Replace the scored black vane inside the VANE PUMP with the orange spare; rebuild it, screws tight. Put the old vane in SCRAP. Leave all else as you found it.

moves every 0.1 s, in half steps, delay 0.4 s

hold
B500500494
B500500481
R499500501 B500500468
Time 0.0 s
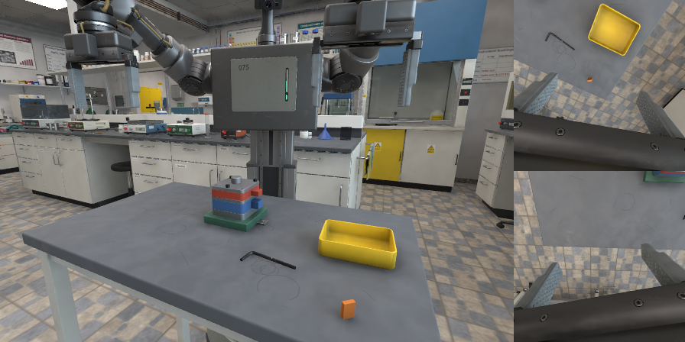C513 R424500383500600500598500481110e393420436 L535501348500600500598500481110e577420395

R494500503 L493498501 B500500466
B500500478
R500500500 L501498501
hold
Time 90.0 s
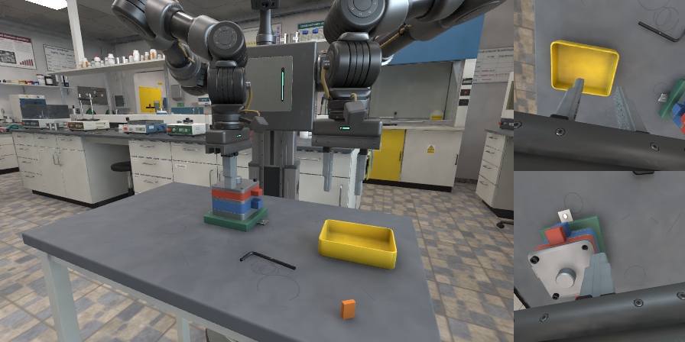C513 R484544390500600500456500410000e434445414 L537539364500600500410500544043e592449380

R505498517
R527498505
R528500495
R540500489
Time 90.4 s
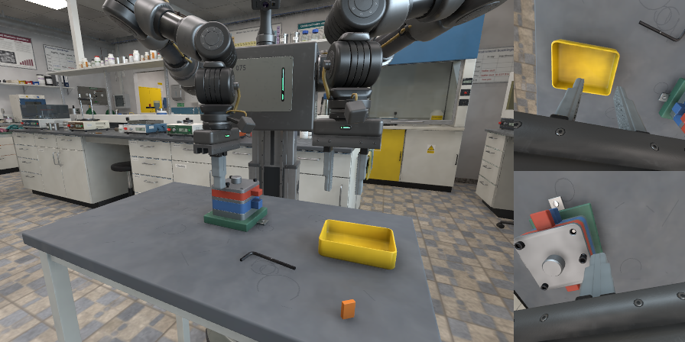C513 R477544391500600500456500410000e428445415 L537538364500600499410500544043e593449380

R543500489
R521500488
R489498489
R455500502e462492507
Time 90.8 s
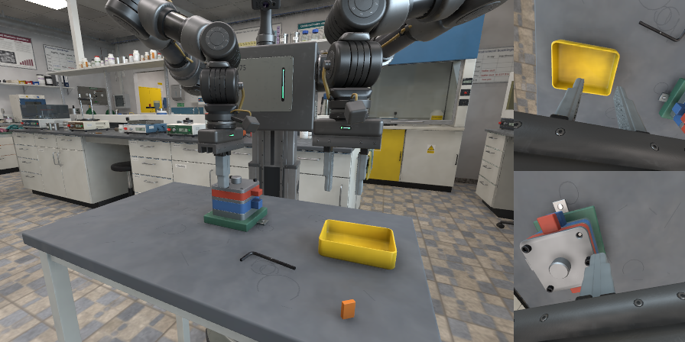C513 R479544391499600499456499410000e430444414 L537539364500600500410500544043e592449380

R445500520e449486511
R469500525
R505500517
R527500505
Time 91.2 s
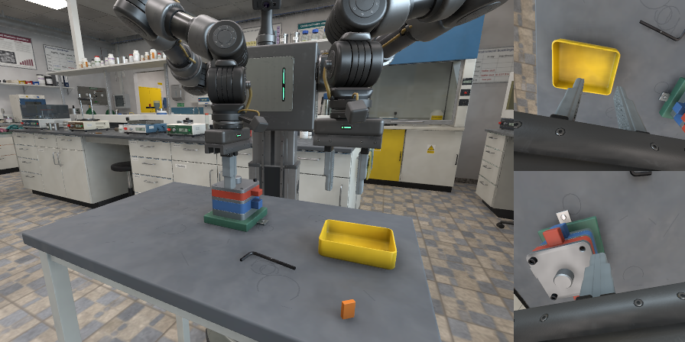C513 R483544389499600500456500410000e434445414 L538538365500600499410500544043e592449380

R531500495
R540500489
R543500489
R521498488
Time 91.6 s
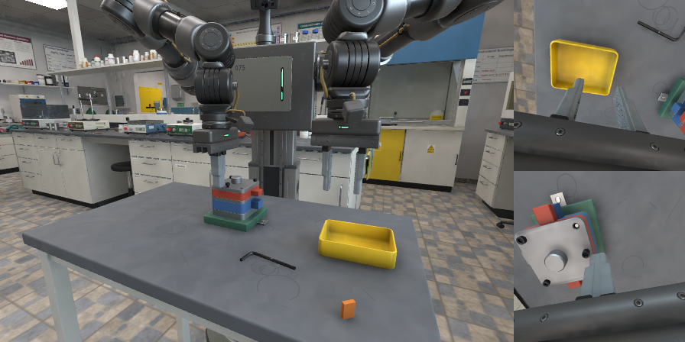C513 R477544393500600500456500410000e428444415 L537538365500600499410500544043e592449380

R489498489
R455500502
R442502520
R456500521
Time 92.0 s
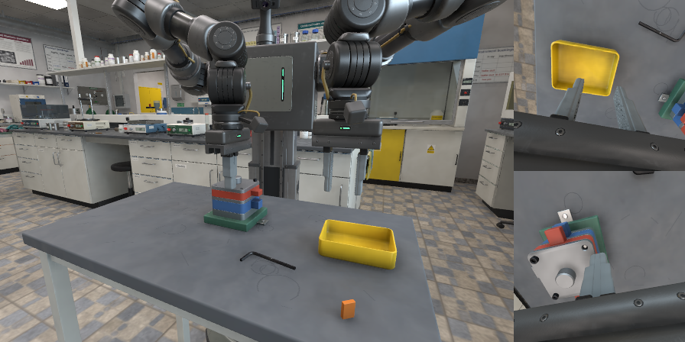C513 R484544390500600500456500410000e434445414 L537539364500600499410500544043e592449380

hold
hold
hold
hold
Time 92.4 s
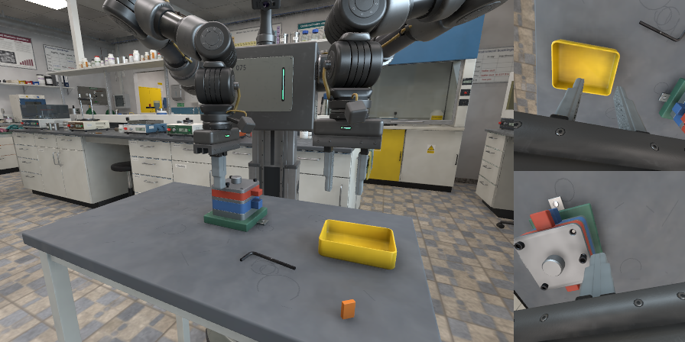C513 R475544391500600500456500410000e428444415 L537539364500600499410500544043e593449380

hold
R496500501
R497500500
hold
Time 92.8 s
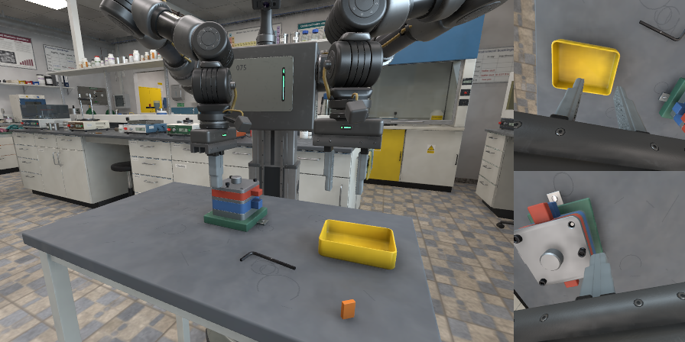C513 R475544392500600500456500410000e426444415 L538538364500600499410500544043e592449380

R500500500
hold
hold
R511500506
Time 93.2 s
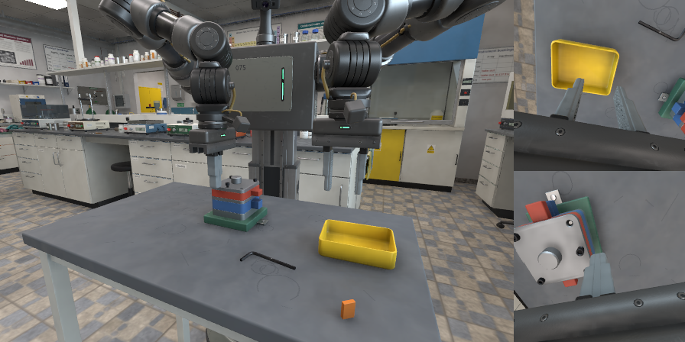C513 R474544392500600500456500410000e426444415 L537538364500600499410500544043e592449380

R523502509
R528502503
R526500495
R538500491
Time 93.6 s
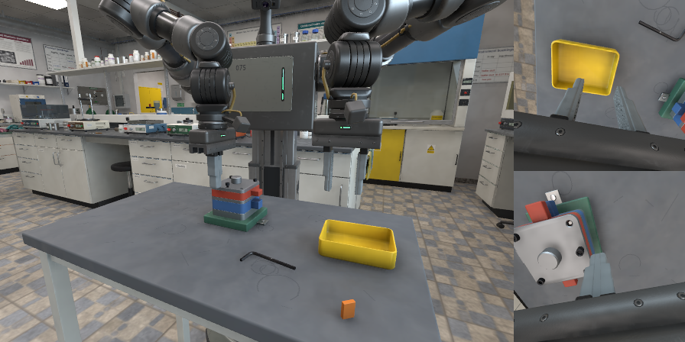C513 R474544392500600500456500410000e426444415 L537538364500600499410500544043e592449380

R543500489
R523500486
R487498487
R455498502
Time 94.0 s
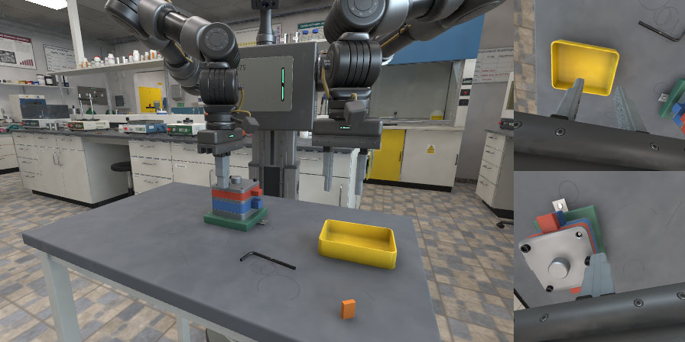C513 R479545391499600500456499410000e430445414 L537539364500600499410500544043e592449380

R443500522e448486512
R469500525
R505498517
R527498505
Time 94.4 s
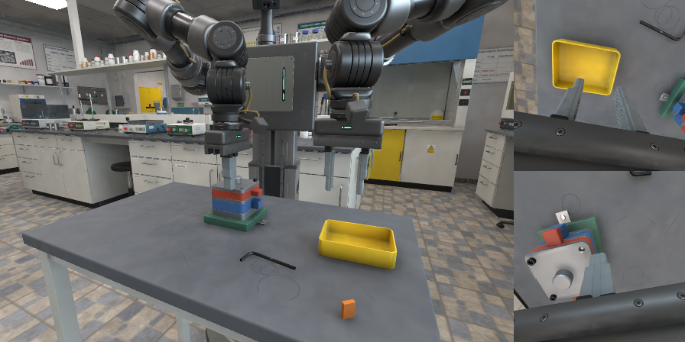C513 R483544389499600500456500410000e434445414 L538538364500600499410500544043e592449380

R528500495
R540500489
R543500489501498499500
R521500488
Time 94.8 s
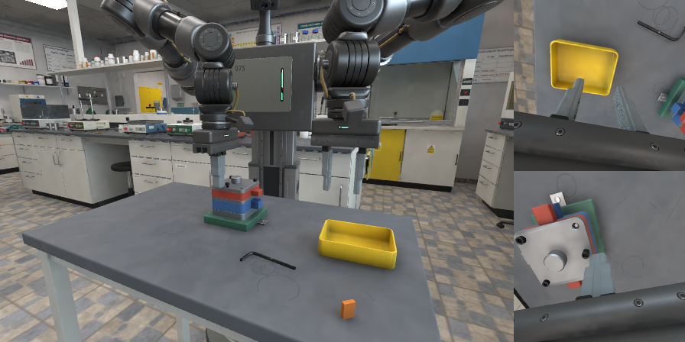C513 R477544393500600500456500410000e428444415 L537538364500600499410500544043e592449380

R489500489
R456500501
R442500520
R456500521
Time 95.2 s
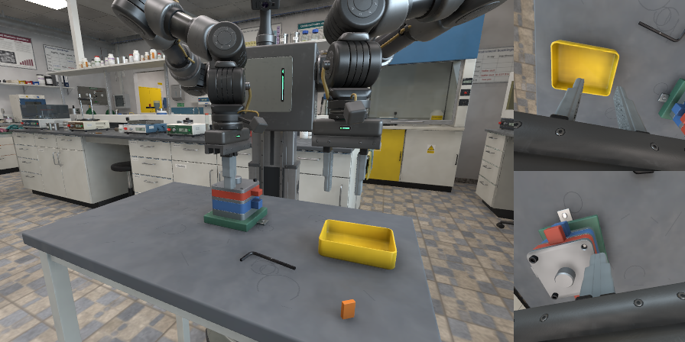C513 R483544390500600500456500410000e434444414 L537539364500600500410500544043e592449380

hold
hold
hold
hold
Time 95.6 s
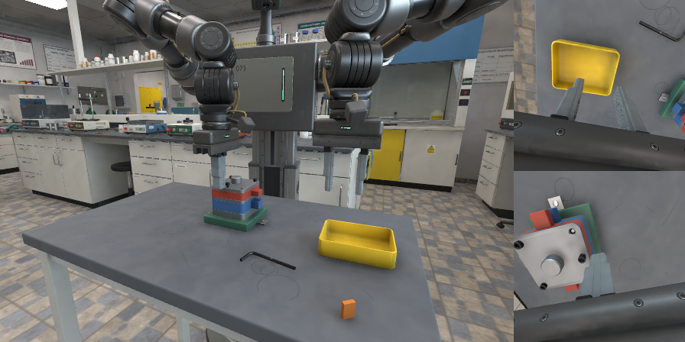C513 R475544391500600500456500410000e428444415 L537539364500600499410500544043e593449380

hold
R499484501
R504470504
R520468514
